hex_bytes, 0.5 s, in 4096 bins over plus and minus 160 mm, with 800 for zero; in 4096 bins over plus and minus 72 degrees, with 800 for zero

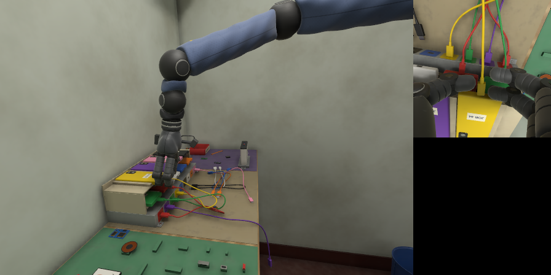R -142 287 618, -16 99 5, -13 3 -99, 19, tips 0 -21 159, 15 20 160, -15 20 160. Base. Camera 1200, -1 23 97, 100 5 0

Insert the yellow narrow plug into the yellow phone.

81C8057EB800800800FA480086180080078D80280077D800800800800
